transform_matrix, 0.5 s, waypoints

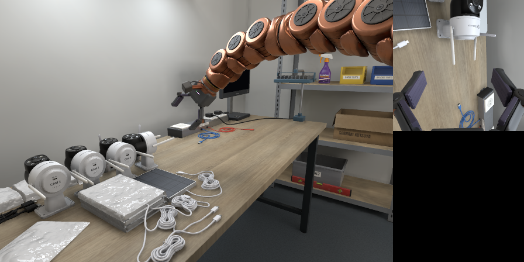R 685 470 930, 32 60 -73, 59 47 65, 96. Camera -99 516 1091, 96 -11 -26, -12 -99 -2
matrix: -0.737 0.593 0.325 0.685 0.645 0.474 0.599 0.470 0.201 0.651 -0.732 0.930; gripper: 0.096

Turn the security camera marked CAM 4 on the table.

matrix: -0.735 0.616 0.284 0.716 0.626 0.455 0.634 0.531 0.261 0.643 -0.720 0.880
